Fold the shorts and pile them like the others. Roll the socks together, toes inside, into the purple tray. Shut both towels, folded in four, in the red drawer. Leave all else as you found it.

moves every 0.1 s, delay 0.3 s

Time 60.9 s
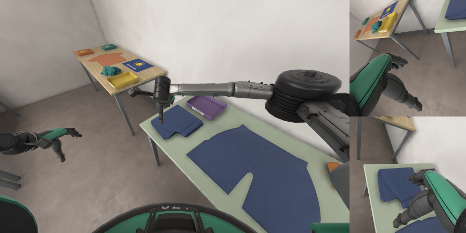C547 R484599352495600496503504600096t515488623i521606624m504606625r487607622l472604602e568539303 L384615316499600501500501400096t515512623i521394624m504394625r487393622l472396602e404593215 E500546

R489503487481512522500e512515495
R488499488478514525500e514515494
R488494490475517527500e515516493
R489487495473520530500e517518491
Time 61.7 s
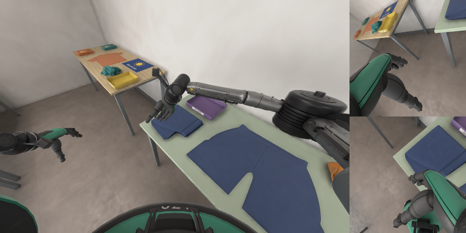C547 R473597342430560462514564575096t515488623i521606624m504606625r487607622l472604602e577550299 L384615315499600501500501400096t515512623i521394624m504394625r487393622l472396602e404593215 E500546

R525464539465533538500e522519482
R539465549464535539500e522518480
R556469556463536540500e522518477
R573476561463537540500e522516475
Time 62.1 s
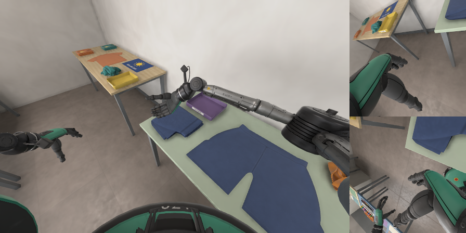C547 R473584350403508479499592540096t515488623i521606624m504606625r487607622l472604602e585558293 L384615315499600501500501400096t515512623i521394624m504394625r487393622l472396602e404593215 E500546

R588485561463538541500e522514474
R602496557463539541500e522513473
R614506550464539541500e522511472
R619513540466538541500e521507474
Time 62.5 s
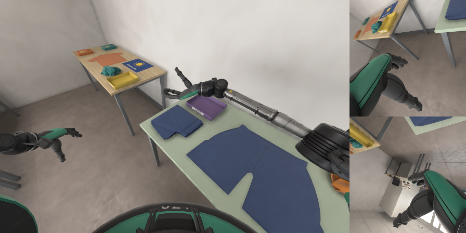C547 R500568378424455547449586499096t515488623i521606624m504606625r487607622l472604602e594564285 L384615316499600501500501400096t515512623i521394624m504394625r487393622l472396602e404593215 E500546

R613514530467537543500e519500478
R601510520467536545500
R587508510468534547500
R575512500470532547500
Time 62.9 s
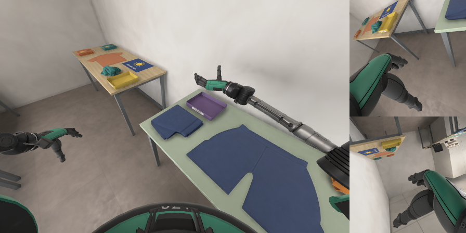C547 R550571399491466594409541506096t515488623i521606624m504606625r487607622l472604602e603568274 L384615315499600501500501400096t515512623i521394624m504394625r487393622l472396602e404593215 E500546

R566516491472530546500
R556518484473529544500
R546519478475528542500
R539519473476527538500e512486489
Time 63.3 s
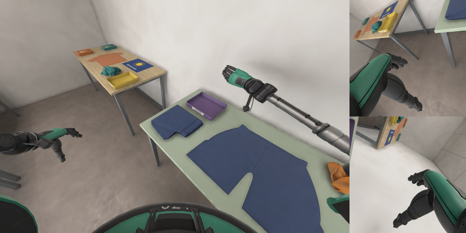C547 R588578401541522588411488544096t515488623i521606624m504606625r487607622l472604602e610564268 L384615316499600501500501400096t515512623i521394624m504394625r487393622l472396602e404593215 E500546

R534521469477526534500
R531520467478525530500
R526519467480524527500
R521515468482521524500
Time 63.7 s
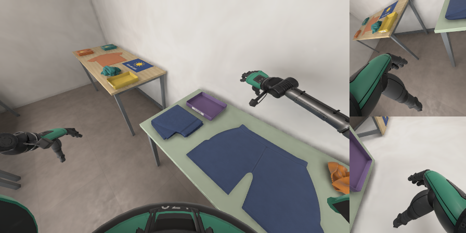C547 R605587392543569558446468578096t515488623i521606624m504606625r487607622l472604602e616558263 L384615315499600501500501400096t515512623i521394624m504394625r487393622l472396602e404593215 E500546

R515511470483518520500
R510508474486515517500
R507505478488512513500
R504503483491509510500
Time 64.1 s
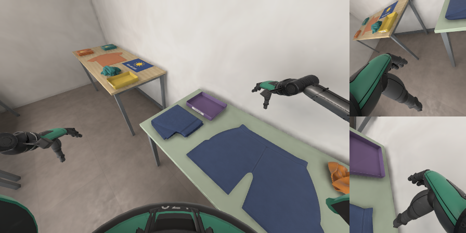C547 R616597375519596520492482598096t515488623i521606624m504606625r487607622l472604602e619554258 L384615315499600501500501400096t515512623i521394624m504394625r487393622l472396602e404593215 E500546

R503501488493507507500
R501501493496504504500
R500500497498501502500
R500500499
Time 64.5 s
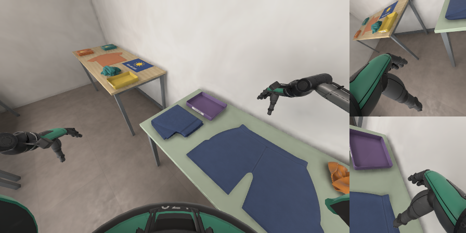C547 R618599366503600503510497599096t515488623i521606624m504606625r487607622l472604602e621552256 L384615315499600501500501400096t515512623i521394624m504394625r487393622l472396602e404593215 E500546

R500500500500500500500
hold
Rt500502501i500498501m500498500r500498500l500499501 L501500500t500498501i500502501m500502500r500502500l500501501
Rt500507501i500493501m500492500r500492500l500495503 L507499501500503500500t500493501i500507501m500508500r500508500l500505503
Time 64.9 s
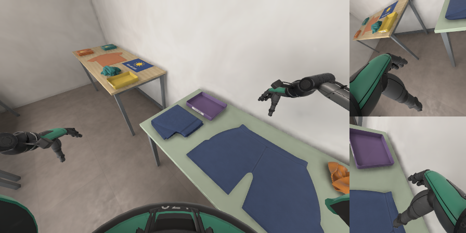C547 R618599364500600500512500599096t515488623i521606624m504606625r487607622l472604602e621552255 L384615315499600501500501400096t515512623i521394624m504394625r487393622l472396602e404593215 E500546

R500500501t500511501i500489501m500488500r500488500l500492504 L515499502500506500500t500489501i500511501m500512500r500512500l500508504
Rt500513500i500487500m500488500r500488500l501492504 L526498503500509500500t500487500i500513500m500512500r500512500l501508504
R501501502t500512500i500489500m500488500r500488500l501492504 L534498503500512500500t500488500i500511500m500512500r500512500l501508504
Rt500512500i500489500m500488500r500488500l500492503 L540497504500515500500t500488500i500511500m500512500r500512500l500508503
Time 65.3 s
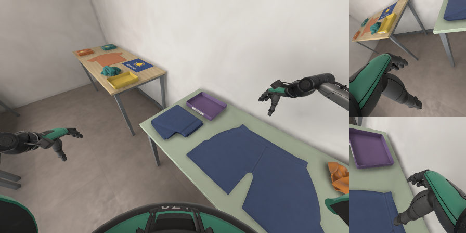C547 R618599364500600500512500599092t515493624i521600626m504601625r488601622l472601604e621552255 L386615316499600501497501400092t515507624i521400626m504399625r487399622l472399604e404593215 E500546

R501502501t500514500i500488500m500488500r500488500l500490502 L542497504500516499500t500493500i500505500m500510500r500510500l500510502
R501501501500499500500t500512500i500489500m500489500r500489500l500488501 L542497505500516499500t500494500i500504500m500505500r500505500
R500501502t500510500i500496500m500498500r500495500l500492500 L542497505500516500500m500501500r500502500l500505500
R500501502t500498500i500499500m500499500r500499500l500501500 L542497505500516500500t501484498i500509499m500503499r500501500
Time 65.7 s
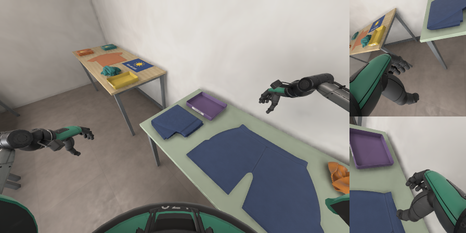C547 R618600365500600500512500599064t515507624i521586626m504587625r488587622l472591608e621552256 L398614317499600501482500402064t515493624i521414626m504414625r488413622l472409608e404593215 E500546

R501502502t500499500i500499500m500499500r500498500l500498500 L542497505500516499500t500499500i500501500m500501500
Rt501514497i500490498m500494499r500498500 L542497505500515499500i500500501
R500501502t500501500i500498500m500498500l500500499 L542497504500515499500i500498501
R500501502t500506500i500497500m500497500l500499500 L543497504500516499500
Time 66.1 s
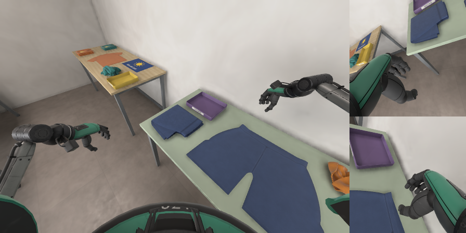C547 R618600366500600500512500599046t515517624i521577626m504579625r488578622l472582610e620552257 L418613319499600501457500410044t516480624i521422625m504420625r488419622l472417609e402593219 E500546

R500501502t499494501i500504501m500500501 L543497505500516499500i500500499e503504523
R501501502500499500500 L542497505500516500500e505504525
Rm500501500l500499500 L542497505500516500500e506504526
R501501501t500498500 L542497505500515499500
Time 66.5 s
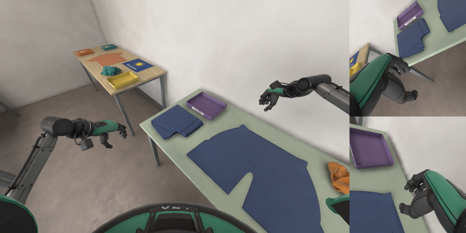C547 R618601366500600500512500599036t515522624i521573625m504575625r488576622l472580609e620553258 L434612321500600500440500420052t515486624i521420626m504419625r488419622l472417609e400593227 E500546

R501501501 L542497505500515499500
R501501502 L542496504500516499500
R500501502 L542497504500516499500
R500502502 L543497505501516499500
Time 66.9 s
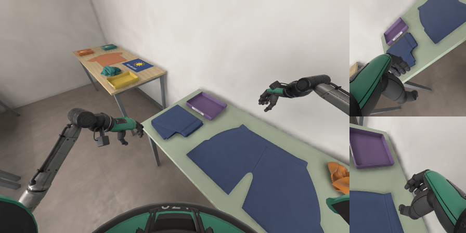C547 R619602367500600500511500599041t515519624i521575626m504575625r488576622l472578609e619553258 L454611323499600500422500438052t515487624i521420625m504419625r488419622l472417609e403595238 E500546

L543497505500515500500
R501501501500499500500 L543496505500515499500
R501501501 L542497504500516499500e526501528
R500501502 L542497504500516499500e528500526
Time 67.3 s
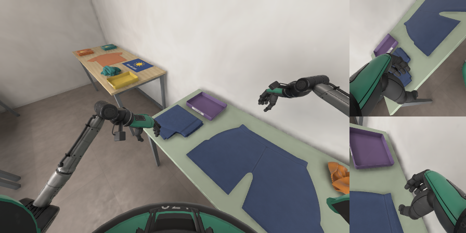C547 R619602368500600500511500599041t515519624i521575626m504575625r488576622l472578609e619554259 L470610325500600500411500455052t515487624i521420625m504419625r488419622l472417609e409595251 E500546

R500501502 L542497505500515499500
R501501501 L542496505501515500500
R501502501 L542497504501516500500
R501502501 L543497504500516499500
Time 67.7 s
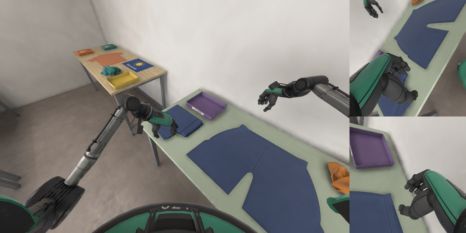C547 R619603368500600500510500600041t515519624i521575626m504575625r488576622l472578609e618554260 L490609327500600500402500479052t515487624i521420625m504419625r488419622l472417609e419596263 E500546

R500501502 L542497504500515499500e523484528
R500501502501499500500 L538497504500514499500e514478530
L533497505500512499500e510476528
R500501500 L526498504500510499500e509479522
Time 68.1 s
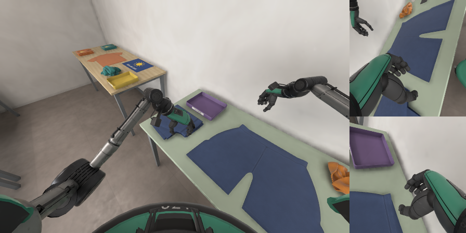C547 R620604369500600500510500600041t515519624i521575626m504575625r488576622l472578609e618555260 L508608329500600500400500502052t515487624i521420625m504419625r488419622l472417609e431592274 E500546

R500500500 L518498502501507499500e509486514
L510499501
L504499500500501500500
hold
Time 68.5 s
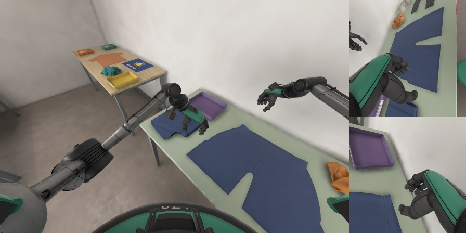C547 R620604369500600501509500600041t515519624i521575626m504575625r488576622l472578609e618555260 L521607330500600500402500519052t515487624i521420625m504419625r488419622l472417609e437583286 E500546

hold
L499500500
hold
L499500500
hold
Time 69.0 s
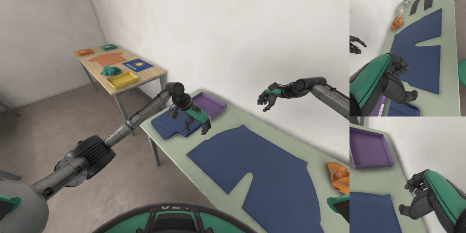C547 R620604370500600501509499600041t515519624i521575626m504575625r488576622l472578609e618555260 L523607331500600500402500521052t515487624i521420625m504419625r488419622l472417609e439581287 E500546

hold
L499500500
R500503500 L499503500
R500508500e498512501 L500508500e500509500
R500515500e498523502 L500515500e500518501
R500522500499500500500e498530501 L500522500e500526501
R500525501e499530501 L500525500e499527501
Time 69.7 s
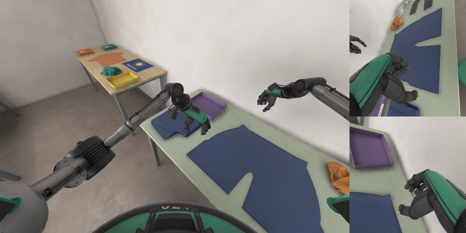C547 R620605370500600501509499600041t515519624i521575626m504575625r488576622l472578609e618555260 L522607331500600500402500521052t515487624i521420625m504419625r488419622l472417609e439581287 E500546

R500527501e499530501 L500527500e499527500
R499527500e499529500 L500526500e499526501
R499523500e500527500 L500523500e499525501
R500520500e501525500 L500521500e499524502
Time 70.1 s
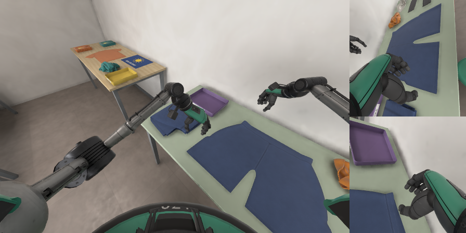C547 R620605368500600500509500600041t515519624i521575626m504575625r488576622l472578609e617556260 L522608329500600500402500521052t515487624i521420625m504419625r488419622l472417609e439580286 E500546

R501521499e501524500 L500521500e499524502
R501520500e501523500 L500519500e499523503
R500520500e501523501 L500519500499500500500e499523503
R499521500e501524500 L500521500e499524502
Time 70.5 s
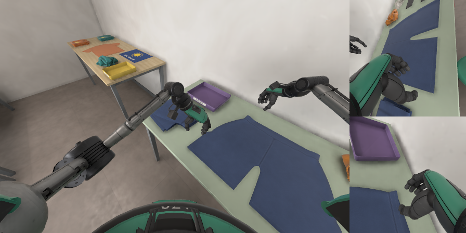C548 R619606367500600500509500600041t515519624i521575626m504575625r488576622l472578609e617559258 L522608328500600500402500521052t515487624i521420625m504419625r488419622l472417609e438582285 E500546

R499521500e501524500 L500521500e498524502
R500520500e501523500 L500520500e498524503
R500520500e502523500 L500520499e498524503
R500520500e502524500 L500521499e498525503
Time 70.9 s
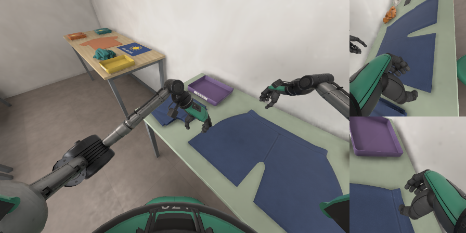C550 R620605364500600500509500600041t515519624i521575626m504575625r488576622l472578609e617558255 L523607325500600499402500521052t515487624i521420625m504419625r488419622l472417609e438581283 E500546

R500518500e502524500 L500518500e498524504
R500513500e503522500 L500513500501500500500e498523506
Re502515500 L500506500e498515505
Le499505502
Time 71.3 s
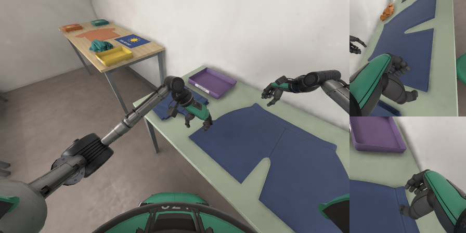C551 R620604361500600500509500600041t515519624i521575626m504575625r488576622l472578609e618559252 L522606322500600499402500521052t515487624i521420625m504419625r488419622l472417609e437583281 E500546

R500497499
hold
hold
hold
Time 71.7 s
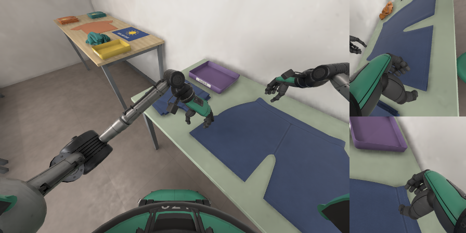C553 R620599358500600500509500600041t515519624i521575626m504575625r488576622l472578609e619559250 L522602319500600500402500521052t515487624i521420625m504419625r488419622l472417609e437582281 E500546

R503505506 L502503500t500495500i500505500m500505500r500505500l500504500
R507508512 L505505500
R510512518 L508508499t500499500i500501500m500501500r500504500l500504500
R512516520501500499500 L509512499t500489499i500505500m500502500
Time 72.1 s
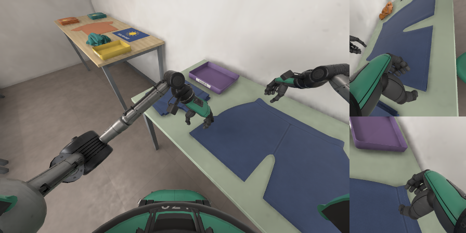C553 R620600358500600500509500600041t515519624i521575626m504575625r488576622l472578609e618558250 L522603319500600500402500521052t515487624i521420625m504420625r488419622l472418609e437582281 E500546

R510520518 L508517499t500499500i500501500
R508522515 L506519500t500492499i500505500m500504500
R505523509 L503520500t500504500i500499500m500501500
R502521504 L501519499m500499500
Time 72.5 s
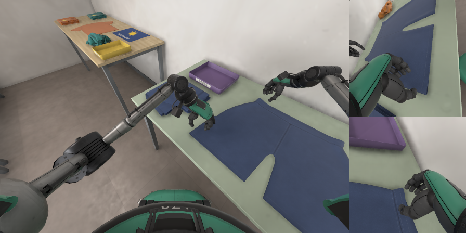C553 R624606366500600500509500600041t515519624i521575626m504575625r488576622l472578609e614562257 L526607319500600500402500521039t515478624i521425625m504424625r488424622l472422609e439583280 E500546

R501517500 L500517499
R500513500 L500513499
R500508500 L500507500
L500503500
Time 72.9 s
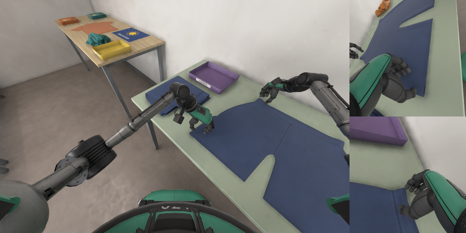C553 R626615369500600500509500600041t515519624i521575626m504575625r488576622l472578609e610565262 L527615319500600500402500521040t515481624i521425625m504425625r488424622l472422609e440585278 E500546

hold
hold
R500500499
hold
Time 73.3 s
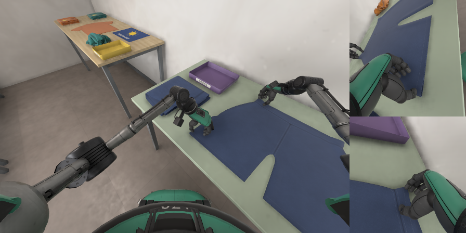C553 R626618369500600500509500600041t515519624i521575626m504575625r488576622l472578609e609566262 L527617319500600500402500521042t515481624i521425625m504425625r488424622l472422609e440585278 E500546

R500501500 L500501500
R500504500 L500504500
R500505500 L500505500
hold
hold
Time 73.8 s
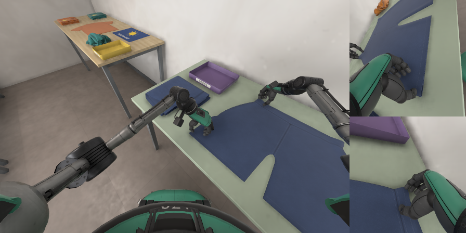C553 R626618369500600500509500600041t515519624i521575626m504575625r488576622l472578609e609566262 L527617319500600500402500521042t515481624i521425625m504424625r488424622l472422609e440585278 E500546

hold
hold
hold
L500500499
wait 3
R500502500 L500501500
R500503500 L500503500
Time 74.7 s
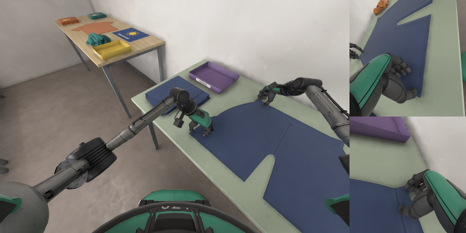C553 R626619369500600500509500600041t515519624i521575626m504575625r488576622l472578609e609566262 L527619319500600500402500521042t515481624i521425625m504424625r488424622l472422609e440586277 E500546

R500503500
hold
L500500500
hold
hold
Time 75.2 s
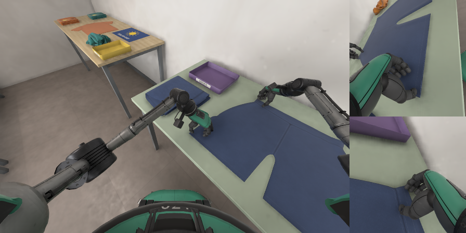C553 R626620369500600500509500600041t515519624i521575626m504575625r488576622l472578609e608567262 L527620319500600500402500521041t515481624i521425625m504425625r488424622l472422609e440586277 E500546

R499501499 L500502500
R499502499 L500503500
R500502500
hold
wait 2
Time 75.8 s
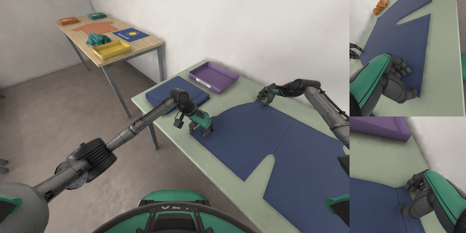C553 R626620369501600500509500600041t515519624i521575626m504575625r488576622l472578609e608567262 L527620319500600500402500521041t515482624i521425625m504425625r488424622l472422609e440586277 E500546

Rt500504500i500494500m500495500r500495500l500496500 Lt500496500i500504500m500504500r500505500l500505500
hold
Rt500504500i500494500m500495500r500495500l500496500 Lt500496500i500504500m500504500r500505500l500505500
Rt500504500i500494500m500495500r500495500l500495500 Lt500497500i500504500m500504500r500505500l500505500
Rt500504500i500494500m500495500r500495500l500495500 Lt500497500i500504500m500504500r500505500l500505500
Rt500505500i500494500m500495500r500495500l500495500 Lt500497500i500504500m500504500r500505500l500505500
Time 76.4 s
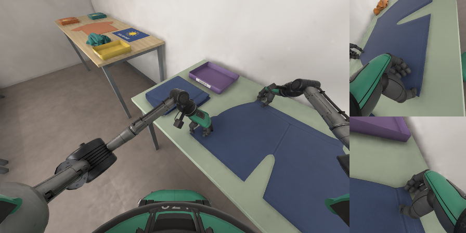C553 R626620369500600500509500600037t515520624i521572626m504573625r488573622l472575609e608567263 L527620319500600500402500521038t515480624i521427625m504427625r488427622l472425609e440586277 E500546

Rt500506500i500493500m500495500r500495500l500495500 Lt500497500i500505500m500505500r500505500l500506500
Rt500506500i500493500m500495500r500495500l500495500 Lt500496500i500505500m500505500r500505500l500506500
Rt500507500i500493500m500495500r500495500l500494500 Li500505500m500505500r500505500l501506500
Rt500508499i500493499m500495499r500495500l500494500 Lt500496500i500506500m500505500r500505500l501506500
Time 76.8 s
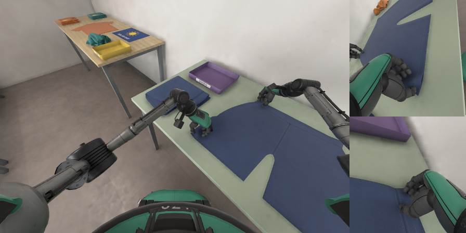C553 R626620369500600500509500600028t515522625i521565626m504566625r488566622l472569609e608567263 L528620319501600500402500521030t515476624i521430625m504430625r488434622l472432609e440586277 E500546

Rt500509499i500492499m500494500r500495500l500494500 Lt500496500i500506500m500506500r500505500l500506500
Rt499509499i500493499m500495500r500494500l500494500 Lt500496500i500507499m500506499r500505500l500506500
Rt499503499i500494499m500495500r500494500l501494500 Lt500496500i500508499m500506499r500505500l500506500
Ri500495499m500495500r500494500l501494500 Lt500496500i500507499m500506499r500505500l500506500
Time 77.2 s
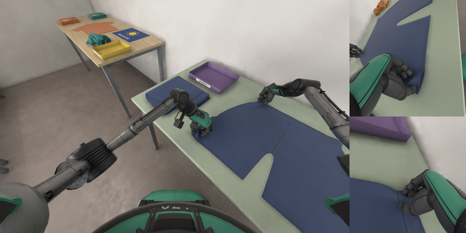C553 R626620369500600500509500600017t516526625i521557626m504559625r488559622l472562609e608567263 L528620319501600500402501521023t515472624i521435626m504434626r488440622l473440609e440586277 E500546

Ri500496499m500495500r500494500l500494500 Lt499495500i500502499m500505500r500506500l500505500
Rm500495500r500495499l500495500 Lt499495500i500501499m500504500r500506500
Rt499510498i499497499m500498499 Lt500495500m500504500
Rt501527491i498489495m500494496 Lt500495500m500505500
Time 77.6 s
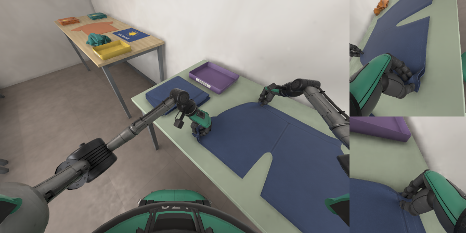C553 R626620369500600500509500600008t516528625i521550625m504553626r487552622l472554610e608567263 L528620319501600500402501521012t516468624i521439626m504442625r488447622l472448610e440586277 E500546

Rt504541481i498480490m501490494r500499500 Lt500494500i500501500m500505500
Rt505544477i498477488m501489494 Lt500494500m500505500
Ri499476487m501489494 Lt500493500m500506500
Rt505543477m499488494 Lt501493499m500501499
